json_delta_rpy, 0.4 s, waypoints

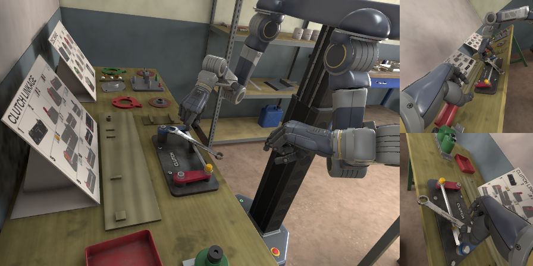R 435 15 95, 9 1 -100, 72 69 7, 17, tips 17 24 107, 17 70 108, 6 43 75, -10 40 66, -22 39 60. L 352 331 209, 26 -39 -88, -50 73 -47, 13, tips 15 -27 124, 16 -66 125, 6 -43 74, -10 -40 66, -21 -39 60. Base. Camera 741 694 527, -38 -77 -51, -92 36 15

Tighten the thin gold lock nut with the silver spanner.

{"right": {"position": {"x": -0.8, "y": 2.3, "z": -4.7}, "rotation": {"roll": -1.5, "pitch": 0.7, "yaw": -0.5}, "thumb": {"thumb_x": 0.0, "thumb_y": -0.1, "thumb_z": 0.0}, "index": {"index_x": 0.0, "index_y": 0.1, "index_z": 0.0}, "middle": {"middle_x": 0.0, "middle_y": 0.0, "middle_z": 0.1}, "ring": {"ring_x": -0.5, "ring_y": 0.2, "ring_z": -0.6}, "little": {"little_x": 0.2, "little_y": 0.0, "little_z": 0.1}}, "left": {"position": {"x": -0.2, "y": 0.1, "z": 0.0}, "thumb": {"thumb_x": 0.1, "thumb_y": 0.1, "thumb_z": 0.0}, "index": {"index_x": -0.2, "index_y": -0.3, "index_z": 0.0}, "middle": {"middle_x": -0.4, "middle_y": -0.2, "middle_z": 0.2}, "ring": {"ring_x": -0.1, "ring_y": 0.0, "ring_z": -0.5}, "little": {"little_x": -0.5, "little_y": -0.1, "little_z": -0.8}}}
